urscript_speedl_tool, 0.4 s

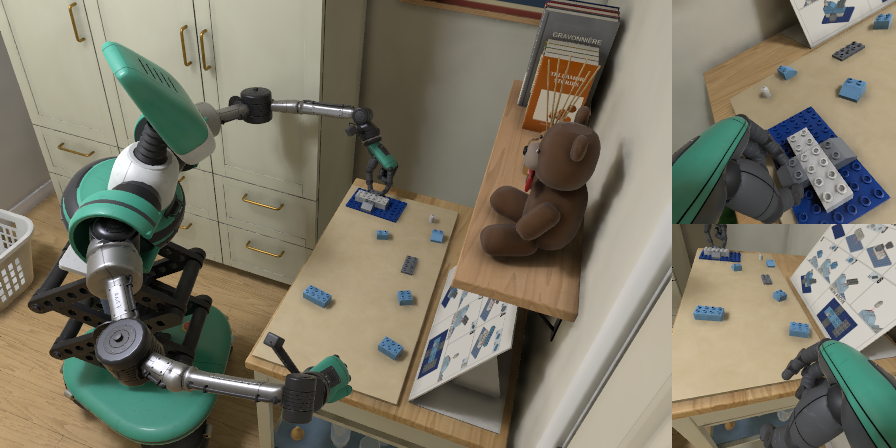R 4 956 648, -26 89 37, 80 -2 60, 36, tips 15 12 124, 15 82 126, 6 43 74, -10 40 66, -22 39 59. L 171 1018 1357, -16 95 -27, -86 1 51, 13, tips 18 -28 124, 15 -67 125, 7 -45 63, -10 -43 56, -22 -42 51. Base. Camera 1057, 3 65 76, 100 -5 0

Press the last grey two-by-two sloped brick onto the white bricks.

speedl(in_tool([0.000, 0.000, 0.000, 0.00, 0.00, 0.00]), a=5) # right
rq_move(159) # right
set_thumb([0.000, 0.000, 0.000]) # right
set_index([0.000, 0.000, 0.000]) # right
set_middle([0.000, 0.000, 0.000]) # right
set_ring([0.000, 0.000, 0.000]) # right
set_little([0.000, 0.000, 0.000]) # right
speedl(in_tool([-0.005, 0.002, 0.009, 0.04, 0.00, -0.11]), a=5) # left
rq_move(255) # left
set_thumb([0.000, 0.000, 0.000]) # left
set_index([0.000, 0.000, 0.000]) # left
set_middle([0.000, 0.000, 0.000]) # left
set_ring([0.000, 0.000, 0.000]) # left
set_little([0.000, 0.000, 0.000]) # left
set_base([0.000, 0.000, 0.000])
